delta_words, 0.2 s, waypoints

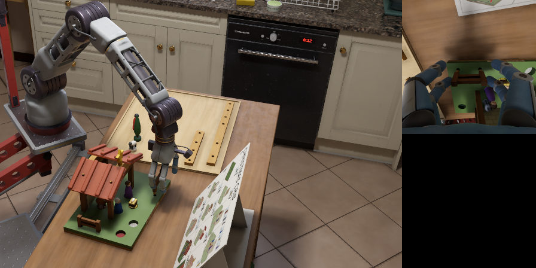R -56 1176 1396, 0 100 0, -31 0 -95, 83, tips 18 -50 147, 18 50 147, -18 42 147, -18 -42 147. Base. Camera 1253, 3 58 81, 100 -5 0

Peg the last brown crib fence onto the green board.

R left 1 ccw 1 open 1t500500500i500500500m500489499r500511499 B500500501
